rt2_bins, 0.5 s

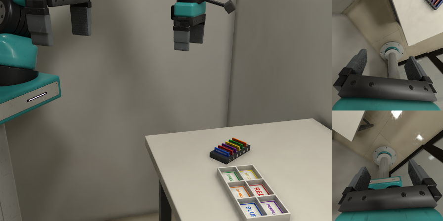R 537 -169 302, 0 0 -100, 0 -100 0, 94. L 626 216 224, 0 0 -100, 0 -100 0, 94. Camera 972 -673 417, -39 84 -38, 91 42 0

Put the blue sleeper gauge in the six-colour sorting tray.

0 145 142 114 130 125 121 139 128 128 128 128 128 128 0
